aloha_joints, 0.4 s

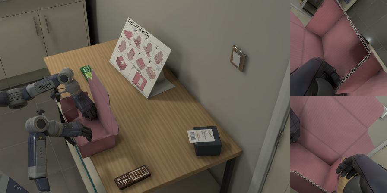R joints 31 58 -60 116 21 -100 49, 510 -113 930, 24 0 -97, 97 1 24, 50, tips 15 15 124, 21 79 125, 4 79 125, -12 80 121, -27 82 109. L joints 19 60 -41 68 56 -88 -56, 604 116 836, 18 17 -97, -23 97 13, 11, tips 14 -30 126, 20 -42 114, 4 -70 123, -12 -73 122, -28 -74 109. Torso joints 460. Base. Camera 299 -1198 2092, 33 68 -65, 90 -44 0
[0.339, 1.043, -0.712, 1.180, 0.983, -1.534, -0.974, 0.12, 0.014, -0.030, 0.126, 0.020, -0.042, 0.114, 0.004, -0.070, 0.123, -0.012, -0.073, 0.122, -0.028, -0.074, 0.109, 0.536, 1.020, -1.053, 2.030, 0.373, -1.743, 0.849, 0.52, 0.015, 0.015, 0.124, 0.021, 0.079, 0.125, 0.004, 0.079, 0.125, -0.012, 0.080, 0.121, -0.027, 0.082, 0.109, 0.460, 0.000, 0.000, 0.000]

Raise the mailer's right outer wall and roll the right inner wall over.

[0.341, 1.029, -0.722, 1.171, 0.969, -1.524, -0.980, 0.00, 0.018, -0.038, 0.125, 0.020, -0.035, 0.109, 0.004, -0.072, 0.124, -0.012, -0.073, 0.122, -0.028, -0.074, 0.109, 0.576, 0.968, -1.099, 2.045, 0.318, -1.676, 0.839, 0.52, 0.015, 0.014, 0.124, 0.021, 0.080, 0.125, 0.004, 0.079, 0.125, -0.012, 0.080, 0.121, -0.027, 0.082, 0.109, 0.460, 0.000, 0.000, 0.000]
